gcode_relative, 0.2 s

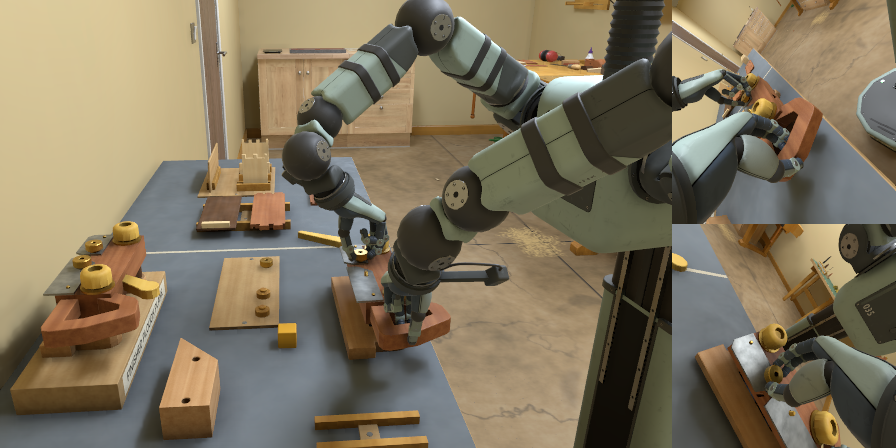R 431 -78 964, 0 0 -100, -99 -17 0, 17, tips 12 24 104, 20 55 105, 5 53 104, -8 34 53. L 419 118 936, 0 1 -100, 9 100 1, 18, tips 13 -24 104, 20 -56 105, 6 -53 105, -8 -36 47. Base. Camera 675 746 1357, -22 -90 -37, -97 24 0

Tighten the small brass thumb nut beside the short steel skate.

T1 G91 G1 X0.0 Y0.0 Z0.0 A0.1 B-0.2 C-23.9 S1.4
T1 M100 (thumb) 0.0 3.4 -0.1
T1 M100 (index) -0.9 -2.6 -0.5
T1 M100 (middle) 0.8 -2.3 0.3
T2 G91 G1 X0.2 Y0.2 Z-0.1 A0.0 B0.0 C0.0 S3.3
